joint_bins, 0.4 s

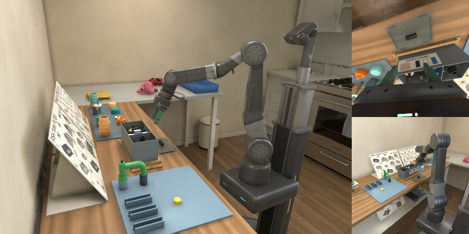R joints 35 17 85 9 56 -23, 451 -316 147, 39 -11 -92, 28 96 0, 70. Torso joints 341. Base. Camera 908 745 573, -45 -83 -34, -88 47 3

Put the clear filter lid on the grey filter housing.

139 128 142 150 125 68 163 128 128 128 128
